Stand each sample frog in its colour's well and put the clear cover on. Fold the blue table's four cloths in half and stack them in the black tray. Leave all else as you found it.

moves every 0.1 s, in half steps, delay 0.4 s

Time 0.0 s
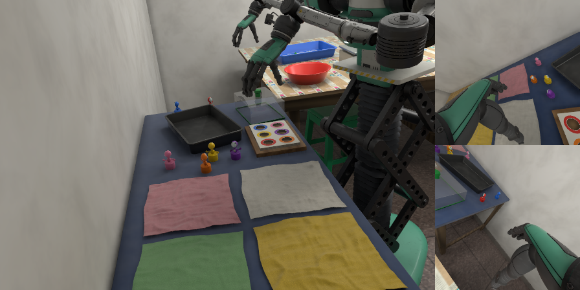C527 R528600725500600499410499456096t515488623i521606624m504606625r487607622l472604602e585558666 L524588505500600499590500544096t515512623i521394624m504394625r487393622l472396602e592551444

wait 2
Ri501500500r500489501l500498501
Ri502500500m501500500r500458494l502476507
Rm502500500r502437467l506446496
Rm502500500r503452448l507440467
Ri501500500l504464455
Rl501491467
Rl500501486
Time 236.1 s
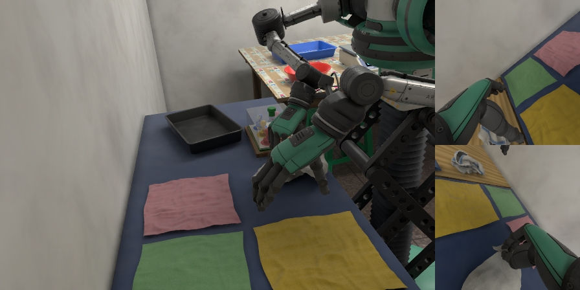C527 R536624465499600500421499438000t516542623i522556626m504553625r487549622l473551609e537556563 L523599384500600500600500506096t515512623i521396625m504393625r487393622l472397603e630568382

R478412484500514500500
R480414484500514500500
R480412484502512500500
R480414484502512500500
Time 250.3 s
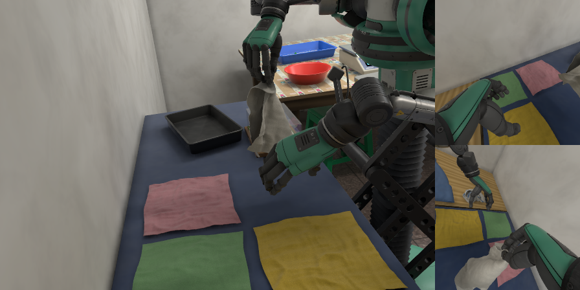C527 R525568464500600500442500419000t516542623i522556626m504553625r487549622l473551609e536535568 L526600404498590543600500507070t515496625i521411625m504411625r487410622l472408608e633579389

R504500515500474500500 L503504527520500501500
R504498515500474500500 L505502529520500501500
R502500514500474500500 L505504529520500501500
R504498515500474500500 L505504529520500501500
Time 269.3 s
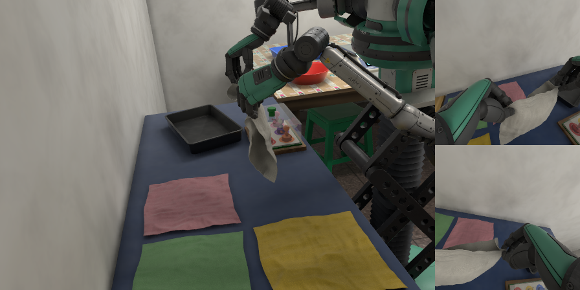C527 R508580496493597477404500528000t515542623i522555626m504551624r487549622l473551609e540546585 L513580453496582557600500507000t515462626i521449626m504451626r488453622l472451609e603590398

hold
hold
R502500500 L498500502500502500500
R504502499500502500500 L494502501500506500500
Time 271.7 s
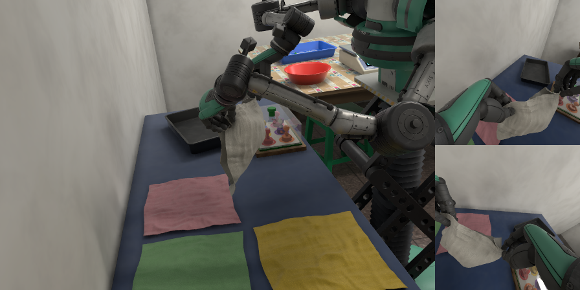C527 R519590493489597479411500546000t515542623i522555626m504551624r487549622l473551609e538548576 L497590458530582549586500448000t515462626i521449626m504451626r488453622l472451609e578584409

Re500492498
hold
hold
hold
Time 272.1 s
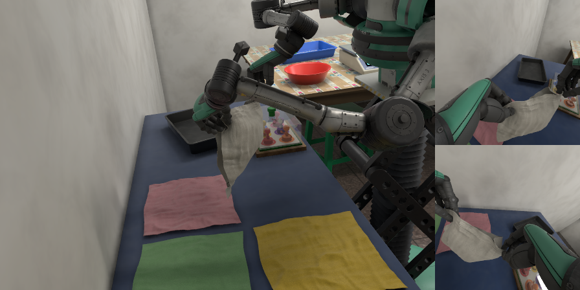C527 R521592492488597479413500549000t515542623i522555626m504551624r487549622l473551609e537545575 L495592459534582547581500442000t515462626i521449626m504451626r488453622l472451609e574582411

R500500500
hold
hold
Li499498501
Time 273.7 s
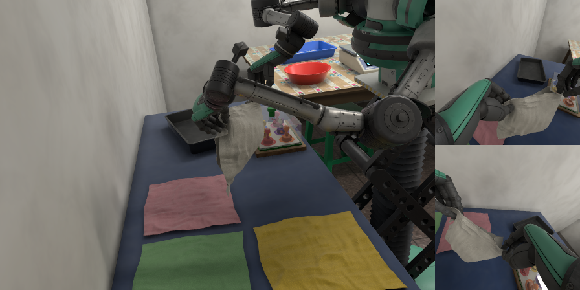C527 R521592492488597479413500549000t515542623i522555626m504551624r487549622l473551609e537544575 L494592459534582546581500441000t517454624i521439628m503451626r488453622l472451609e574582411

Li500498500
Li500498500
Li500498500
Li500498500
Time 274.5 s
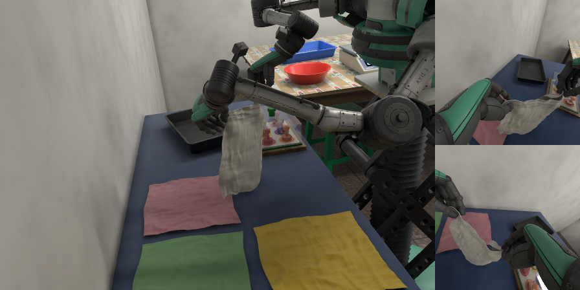C527 R521592492488597479413500549000t515542623i522555626m504551624r487549622l473551609e537544575 L494592459534582546581500441000t518452623i521434628m504452626r488453622l472451609e574582411

Li500498500
Li500498500
Li500498500
Li500498500
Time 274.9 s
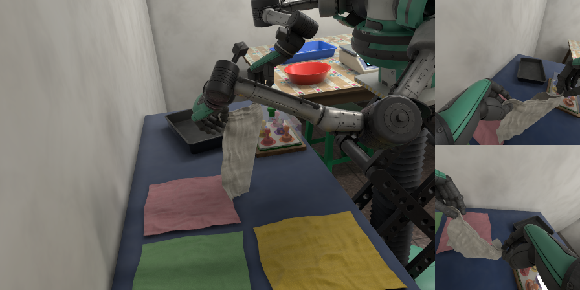C527 R521592492488597479413500549000t515542623i522555626m504551624r487549622l473551609e537544575 L494592459534582546581500441000t518452623i521431628m504452626r488453622l472451609e574582411

hold
hold
hold
hold
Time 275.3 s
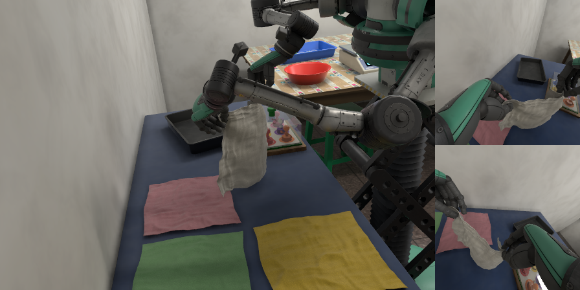C527 R521592492488597479413500549000t515542623i522555626m504551624r487549622l473551609e537544575 L494592459534582546581500441000t518452623i521429628m504452626r488453622l472451609e574582411

hold
hold
hold
hold
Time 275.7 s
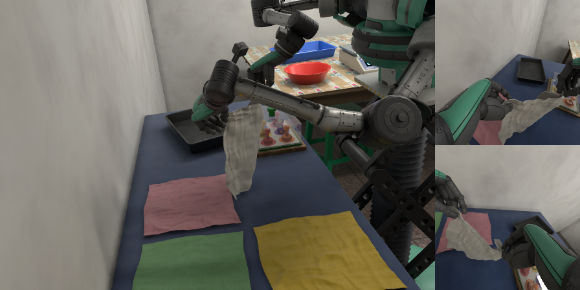C527 R521592492488597479413500549000t515542623i522555626m504551624r487549622l473551609e537544575 L494592459534582546581500441000t518452623i521428628m504452626r488453622l472451609e574582411

hold
hold
hold
hold
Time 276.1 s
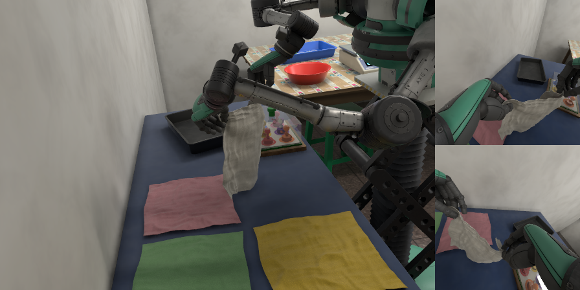C527 R521592492488597479413500549000t515542623i522555626m504551624r487549622l473551609e537544575 L494592459534582546581500441000t518452623i521428628m504452626r488453622l472451609e574582411

hold
hold
hold
hold
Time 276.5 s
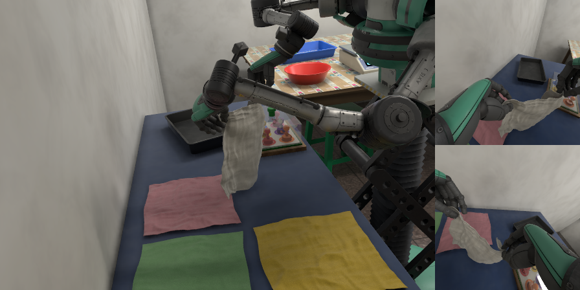C527 R521592492488597479413500549000t515542623i522555626m504551624r487549622l473551609e537544575 L494592459534582546581500441000t518452623i521428628m504452626r488453622l472451609e574582411

hold
hold
hold
hold
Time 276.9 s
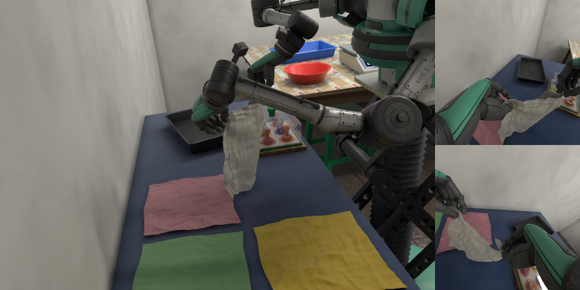C527 R521592492488597479413500549000t515542623i522555626m504551624r487549622l473551609e537544575 L494592459534582546581500441000t518452623i521428628m504452626r488453622l472451609e574582411

hold
hold
hold
hold
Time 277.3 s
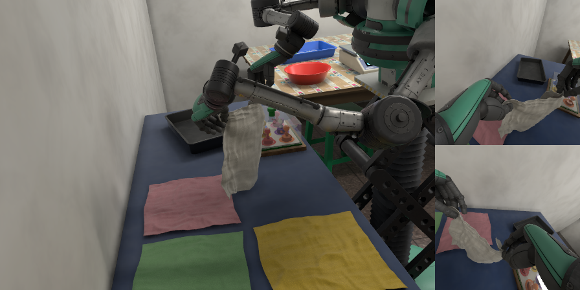C527 R521592492488597479413500549000t515542623i522555626m504551624r487549622l473551609e537544575 L494592459534582546581500441000t518452623i521428628m504452626r488453622l472451609e574582411

hold
hold
hold
hold
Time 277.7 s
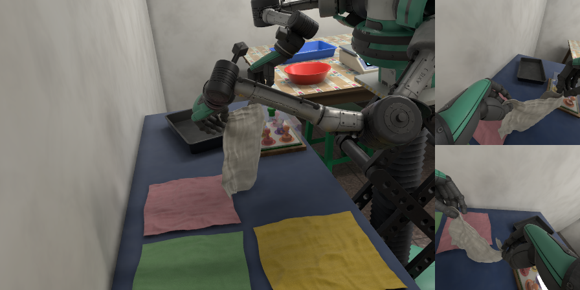C527 R521592492488597479413500549000t515542623i522555626m504551624r487549622l473551609e537544575 L494592459534582546581500441000t518452623i521428628m504452626r488453622l472451609e574582411

hold
hold
hold
hold
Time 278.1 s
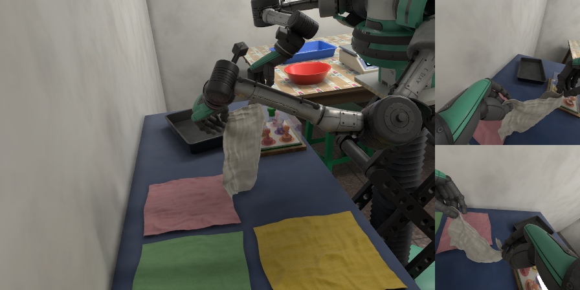C527 R521592492488597479413500549000t515542623i522555626m504551624r487549622l473551609e537544575 L494592459534582546581500441000t518452623i521428628m504452626r488453622l472451609e574582411

hold
Li501505499
Li501502500
Li501502500
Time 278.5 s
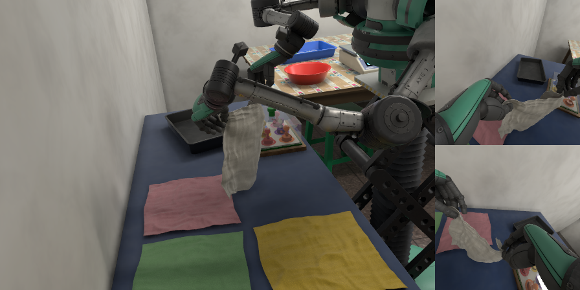C527 R521592492488597479413500549000t515542623i522555626m504551624r487549622l473551609e537544575 L494592459534582546581500441000t518452623i521428628m504452626r488453622l472451609e574582411

Li500502500
Li500502500
Li500502500
Li500502500
Li500502500
Li500502500
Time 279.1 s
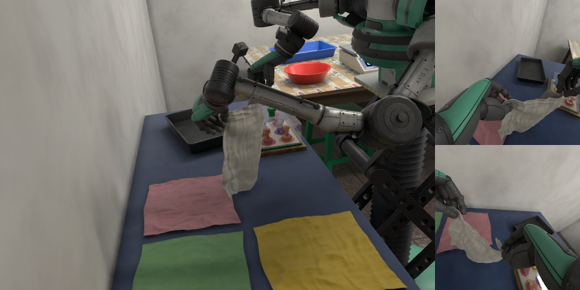C527 R521592492488597479413500549000t515542623i522555626m504551624r487549622l473551609e537544575 L494592459534582546581500441000t518452623i522432627m504452626r488453622l472451609e574582411

Li500502500
Li500503500
hold
Li500504499
Li499505499
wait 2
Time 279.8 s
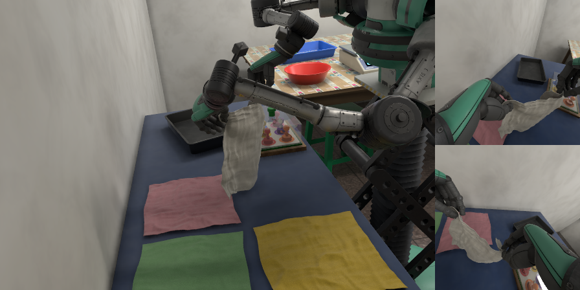C527 R521592492488597479413500549000t515542623i522555626m504551624r487549622l473551609e537544575 L494592459534582546581500441000t518452623i522436628m504452626r488453622l472451609e574582411

Li500505499
hold
hold
hold
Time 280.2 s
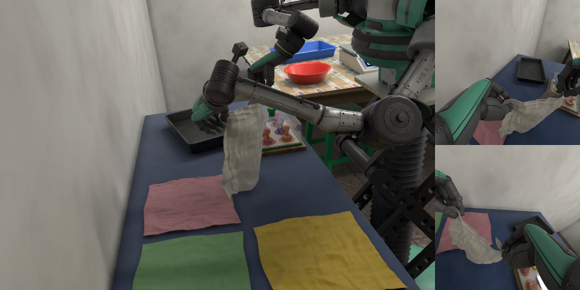C527 R521592492488597479413500549000t515542623i522555626m504551624r487549622l473551609e537544575 L494592459534582546581500441000t518452623i521438627m504452626r488453622l472451609e574582411

hold
R498498500 L500498498500498500500
R496496499 L503496496500496500500
R492494501 L505494493500494500500
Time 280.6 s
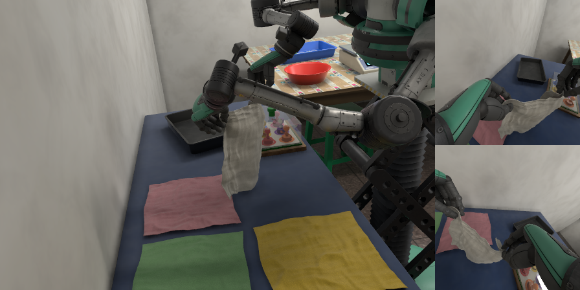C527 R521592492488597479413500549000t515542623i522555626m504551624r487549622l473551609e537544575 L494592459534582546581500441000t518452623i522438627m504452626r488453622l472451609e574582411

R489492502 L506492491500490500500
R487488502500498500500 L508490489500486500500
R486486502 L510486490500484500500
R482486501500496500500 L511486486500482498500
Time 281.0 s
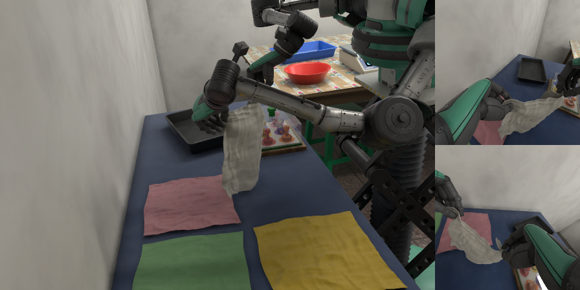C527 R521591492488597479413500549000t515542623i522555626m504551624r487549622l473551609e537544575 L494592458533582547582500442000t518452623i522438627m504452626r488453622l472451609e574582411

R479486503 L511486484500482498500
R477486502500498500500 L511488484500480500500
R477488502500498500500 L511488486500480500500
R477488502500496500500 L512492488500482500500
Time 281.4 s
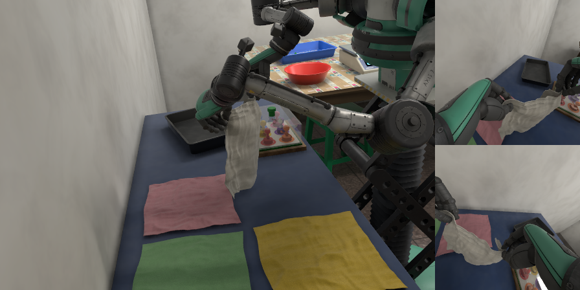C527 R518589493488597479412500548000t515542623i522555626m504551624r487549622l473551609e537543576 L496589456528582550587500450000t518452623i522438627m504452626r488453622l472451609e578583408

R477490502e501488508 L512492490498482500500
R477492502500496500500 L512494492498480500500
R477492502500496500500 L512494492498480500500
R475492502500496502500 L511496494500480500500
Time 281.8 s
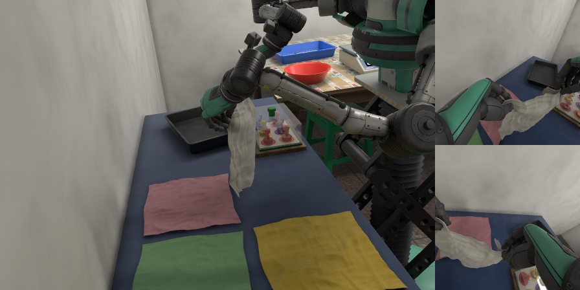C527 R513587493489597479411500546000t515542623i522555626m504551624r487549622l473551609e537542577 L498587453521582553593500463000t518452623i522438627m504453626r488453622l472451609e583585405

R475494502500496502500 L511496494498482500500
R475498502500496500500 L511498494498482500500
R475498502500496500500 L511496494498482500500
R478500500500496500500 L511498494498480500500
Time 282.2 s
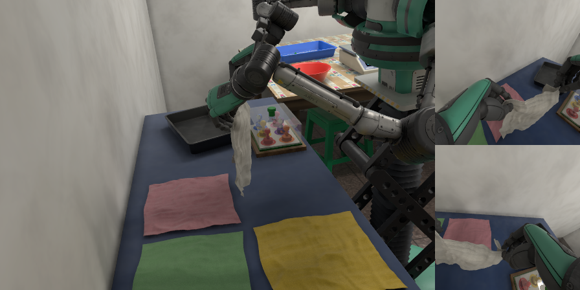C527 R509585493490597478410500543000t515542623i522555626m504551624r487549622l473551609e538540579 L499586452514583555597500476000t518452623i522438627m504453626r488453622l472451609e588586402

R478500500500496500500 L509498495498482500500
R482500501 L509500497500486500500
R484498501500498500500 L507498497500488500500
R488498500 L507500497498490500500
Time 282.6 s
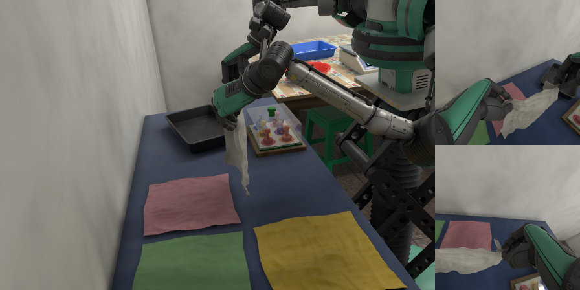C527 R504585494490597478409500541000t515542623i522555626m504551624r487549622l473551609e538540580 L501586450507583555599499489000t518452623i522438627m504453626r488453622l472451609e593587400

R490498500500498502500 L505500497498492500500
R494500499 L504500499498494500500
R494500501500498500500 L502498498500496500500
hold
